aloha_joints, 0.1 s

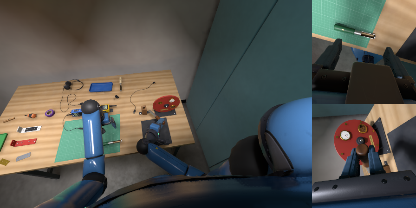R joints -41 -10 103 -64 -87 -14, 446 -161 978, 65 -63 -43, -41 18 -89, 23. L joints -6 13 101 0 -114 6, 501 172 982, 0 0 -100, 0 -100 0, 94. Torso joints 791. Base. Camera 100 -20 1706, 55 -16 -82, -29 -96 0
[-0.102, 0.227, 1.761, 0.000, -1.988, 0.103, 1.00, -0.723, -0.172, 1.802, -1.125, -1.522, -0.239, 0.24, 0.791, 0.000, 0.000, 0.000]

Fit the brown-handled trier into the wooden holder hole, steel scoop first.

[-0.102, 0.227, 1.761, 0.000, -1.988, 0.102, 1.00, -0.721, -0.182, 1.815, -1.144, -1.464, -0.392, 0.16, 0.792, 0.000, 0.000, 0.000]
